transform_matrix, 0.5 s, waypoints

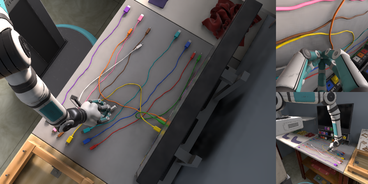R 531 -143 26, 33 52 -79, 84 22 49, 6, tips 0 -12 145, 11 -4 145, 6 8 146, -7 9 145, -11 -4 145. Base. Camera 748 -245 1274, -11 19 -98, 85 53 1
matrix: -0.434 0.840 0.326 0.531 0.824 0.224 0.521 -0.143 0.364 0.495 -0.789 0.026; gripper: 0.006; thumb: 0.000 -0.012 0.145; index: 0.011 -0.004 0.145; middle: 0.006 0.008 0.146; ring: -0.007 0.009 0.145; little: -0.011 -0.004 0.145
base: 0.000 0.000 0.000

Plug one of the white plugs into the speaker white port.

matrix: -0.431 0.841 0.328 0.529 0.826 0.220 0.519 -0.145 0.364 0.495 -0.789 0.026; gripper: 0.037; thumb: 0.000 -0.026 0.146; index: 0.025 -0.008 0.146; middle: 0.016 0.022 0.146; ring: -0.016 0.022 0.146; little: -0.025 -0.008 0.146
